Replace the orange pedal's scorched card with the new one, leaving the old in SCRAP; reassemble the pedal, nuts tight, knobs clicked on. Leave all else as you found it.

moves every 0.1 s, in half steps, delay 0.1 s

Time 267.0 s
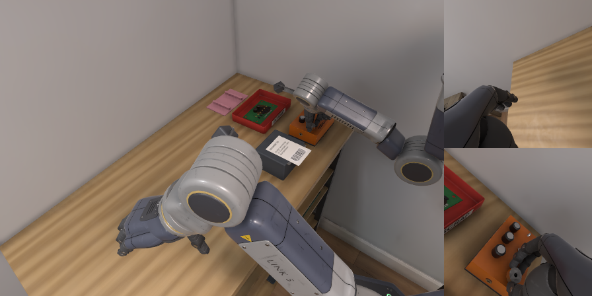C545 R560655425500600499558500581017t514530624i524563625m506562625r489543556l478542552e605629359 L470605303500600500596500473096t515512623i521394624m504394625r487393622l472396602e536614273

R502498498500494502500t500502500i500499500m500499500l500500501
R502498498500480502500t500499500i500501500m500501500l500500501
R504498500500442500500t500498500i500502500m500503500
R502498498500406500500t500497500i500503500m500504500
R504498498500394502500
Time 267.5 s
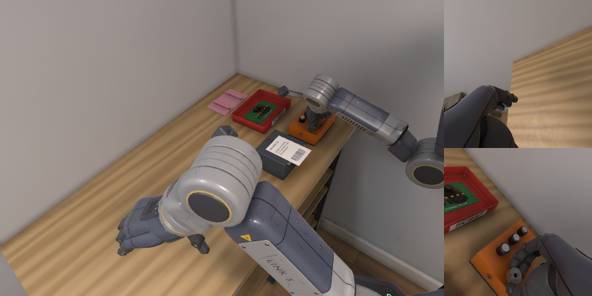C545 R561655425500600499530501595022t515528625i524565626m506565625r489543556l478542552e611629356 L469605303500600500596500473096t515512623i521394624m504394625r487393622l472396602e536614273

R504498498500396502500m500501500
R502500500502402502500r501499504l501498503e545490475
R500500500502408502500i499500500m500501500l500499503
R500498500500412502500r500500503
R502498502500414502500r500500503l500500502
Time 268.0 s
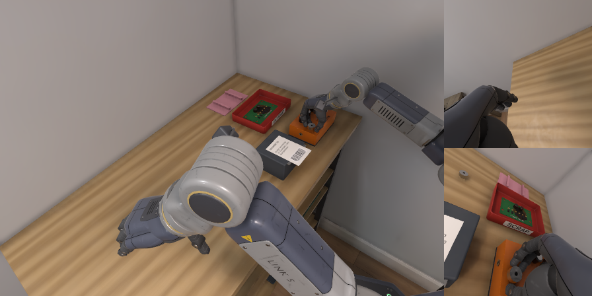C545 R561655424501600499442501581025t515527625i524567626m506567625r490542560l478540554e625627348 L470605303500600500596500473096t515512623i521394624m504394625r487393622l472396602e536614273

R502498500500414500500
R502500500500410500500l501500502
R500498498500404502500r500500502
R500498498500398502500l500500501
R502498500500394500500l500500501
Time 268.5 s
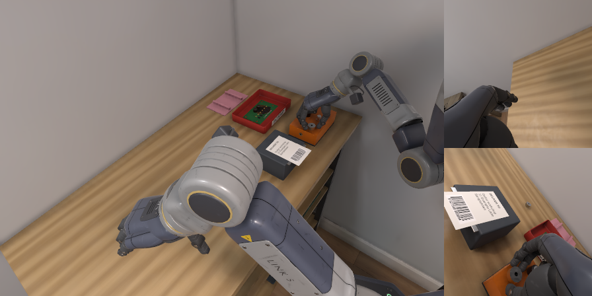C545 R561655425500600500400500509026t514527625i524567626m506567625r490542563l478540557e607630355 L470605303500600500596500473096t515512623i521394624m504394625r487393622l472396602e536614273

R502498502500420500500r500499501
R502496500500462500500r500499501l500500501
R504498498r500499501
Rr500499501
Rr500499501l501499501
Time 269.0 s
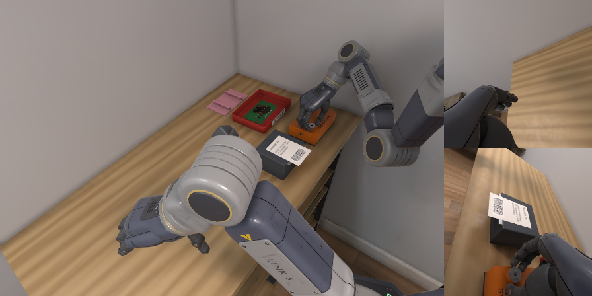C545 R561655425500600500407500463026t514527625i524567626m506567625r490541565l478540558e591627368 L470605303500600500596500473096t515512623i521394624m504394625r487393622l472396602e536614273

Rr500500501
hold
R500500498
Rl500500501
hold
hold
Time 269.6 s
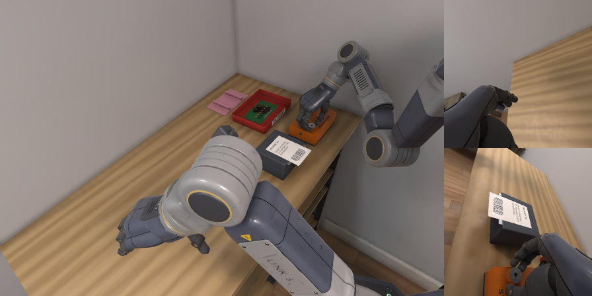C545 R561655425500600500407500464026t514527625i524567626m506567625r490540566l479539560e591627368 L470605303500600500596500473096t515512623i521394624m504394625r487393622l472396602e536614273

R502500498t501502500i500498500
Rt501505500i500495500m500496501
R502498498500502500500t500504500
R502498498500508500500t500501500i500498500m500499500
R502498498500518500500t500505498i499497498m500499498r500500499l500500499
R502500498500554500500t501509497i499495498m500497498r500500497l500500497
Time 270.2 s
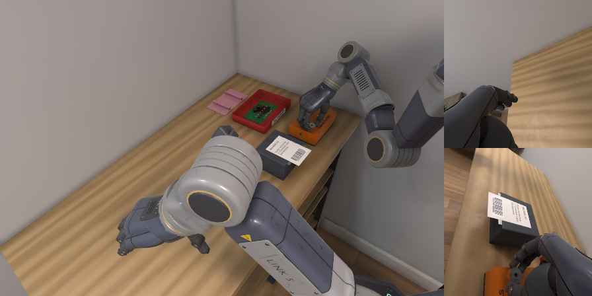C545 R561655425500600500406500466020t515530625i524564626m506565626r490540566l479539560e592628367 L470605303500600500596500473096t515512623i521394624m504394625r487393622l472396602e536614273

R502500498502590500500t501505498i500497499m500499499l501500497
R502498498502602500500t501506499m500499500r500500497
R502498498500598500500t501508498i499495499m500498499r500500497l501501498
R502498498500592500500t502510498i498494499m500496499l500500498
R500500498502588502500t502511497i498493498m500495498r500500497l500500498
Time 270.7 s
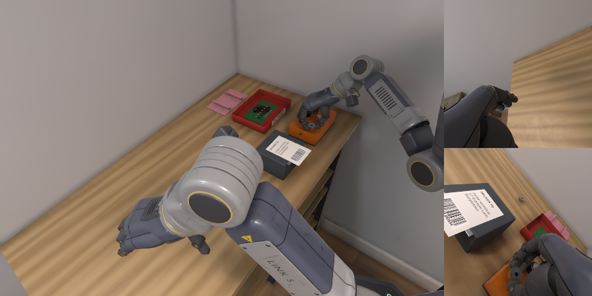C545 R561655424501600499408501539018t514532624i524564625m506565625r490540562l479540556e615629352 L470605303500600500596500473096t515512623i521394624m504394625r487393622l472396602e536614273

R500500498502586500500t503512496i498491497m500494497l500500498
R502500498500586500500t503514495m500494497r500500497l500501498
R502500500500588500500m500494498l500501498
R502498500500596500500r499501498l500501498
R500498500500604500500
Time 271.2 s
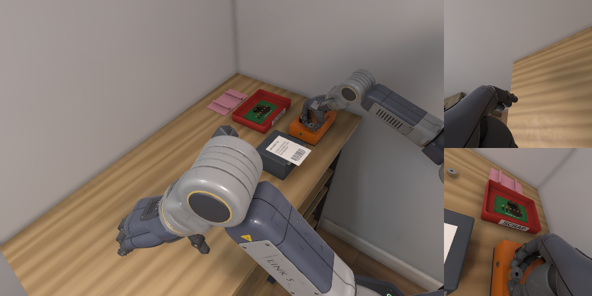C545 R561656424501600499466501594016t515533623i524563625m506564624r491540558l479541553e625627350 L470605303500600500596500473096t515512623i521394624m504394625r487393622l472396602e536614273

R500498500502610500500
R502498500502610500500r500502499l500501499
R502498500500582500500
R502498500500538498500
hold
